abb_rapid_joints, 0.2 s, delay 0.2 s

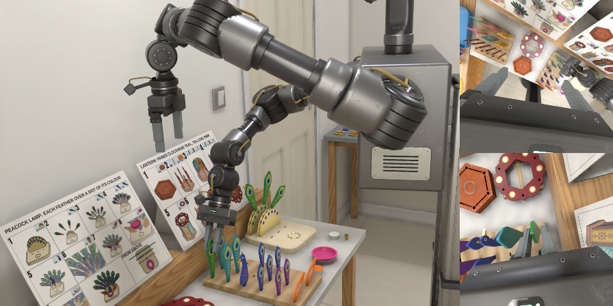R joints 75 19 -112 80 -34 -2 73, 559 -51 865, 12 45 -88, 97 -25 0, 20. L joints 120 7 -111 73 -84 34 152, 585 113 1244, 0 0 -100, 0 -100 0, 110. Torso joints 855. Base. Camera 100 1225 1571, 27 -92 -29, -96 -27 -6
T_ROB_R: MoveAbsJ [74.7,19.0,-111.6,80.3,-34.3,-2.3,73.0], vmax, fine, tool0;
T_ROB_R: g_MoveTo 20.0;
T_ROB_L: MoveAbsJ [120.3,7.1,-111.0,73.0,-83.5,33.6,152.1], vmax, fine, tool0;
T_ROB_L: g_MoveTo 110.0;
Set_torso [855.3];
Set_base [0.0,0.0,0.0];

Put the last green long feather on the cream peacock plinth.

T_ROB_R: MoveAbsJ [73.9,18.3,-111.8,78.9,-33.7,-2.2,72.6], vmax, fine, tool0;
T_ROB_L: MoveAbsJ [120.4,7.1,-111.1,72.9,-83.6,33.6,152.1], vmax, fine, tool0;
